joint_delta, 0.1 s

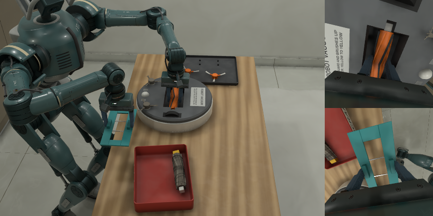R joints 103 47 -95 106 -80 92 -51, 441 -197 137, 0 0 -100, -94 -34 0, 83. L joints 91 26 -95 80 -86 86 -17, 522 113 55, -4 -1 -100, -94 -33 4, 36. Torso joints 328. Base. Camera 1050 -1088 1036, -35 71 -62, 91 42 -3

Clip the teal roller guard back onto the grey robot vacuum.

R500500500500500500500490 L500500500500500500500510 B500500500
